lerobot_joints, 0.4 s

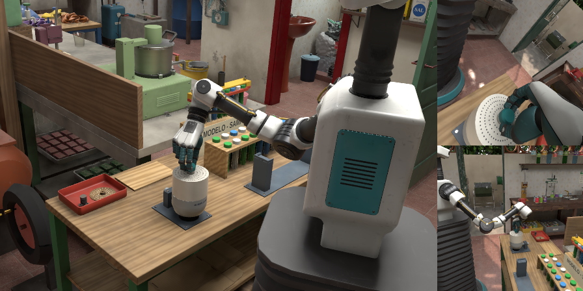R joints 26 41 86 79 -105 -72, 446 -374 193, 0 2 -100, 13 99 2, 26, tips 15 26 125, 24 67 126, 6 67 126, -10 40 66, -21 39 60. Torso joints 447. Base. Camera 42 842 881, 23 -87 -43, -96 -28 6
{"j1.pos": 25.8, "j2.pos": 40.9, "j3.pos": 86.3, "j4.pos": 79.1, "j5.pos": -105.0, "j6.pos": -71.6, "grip.pos": 27, "thumb_x.pos": 15.1, "thumb_y.pos": 25.9, "thumb_z.pos": 125.0, "index_x.pos": 23.7, "index_y.pos": 66.7, "index_z.pos": 126.0, "middle_x.pos": 6.3, "middle_y.pos": 66.7, "middle_z.pos": 126.5, "ring_x.pos": -9.8, "ring_y.pos": 40.5, "ring_z.pos": 66.2, "little_x.pos": -21.4, "little_y.pos": 38.7, "little_z.pos": 59.9, "t1.pos": 447.2, "forward.pos": 0.0, "left.pos": 0.0, "turn_left.pos": 0.0}

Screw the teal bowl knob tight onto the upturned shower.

{"j1.pos": 10.7, "j2.pos": 49.9, "j3.pos": 101.9, "j4.pos": 76.7, "j5.pos": -79.1, "j6.pos": -40.4, "grip.pos": 9, "thumb_x.pos": 17.0, "thumb_y.pos": 47.3, "thumb_z.pos": 118.3, "index_x.pos": 22.8, "index_y.pos": 57.3, "index_z.pos": 122.9, "middle_x.pos": 5.9, "middle_y.pos": 56.5, "middle_z.pos": 121.6, "ring_x.pos": -9.8, "ring_y.pos": 40.5, "ring_z.pos": 63.2, "little_x.pos": -20.4, "little_y.pos": 38.8, "little_z.pos": 56.8, "t1.pos": 447.2, "forward.pos": 0.1, "left.pos": 0.1, "turn_left.pos": 0.0}
